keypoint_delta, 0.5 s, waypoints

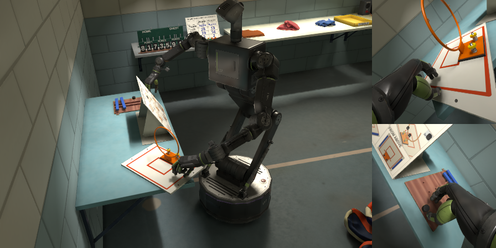R -295 953 2091, 0 100 0, -73 0 -68, 32, tips 15 23 124, 24 70 125, 6 70 125, -10 41 66, -21 39 60. L -82 985 1200, -41 91 3, 91 41 -9, 29, tips 15 -25 124, 24 -69 125, 6 -70 125, -10 -40 66, -22 -39 59. Base. Camera 1724, -3 51 86, 100 6 0

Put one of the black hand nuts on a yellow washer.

R499528500498500497504500503t500500500i500500500m500500500r500500500l500500500 L502508501512505500490495502t501511501i500500500m500500500r500500500l500500500 B500500500
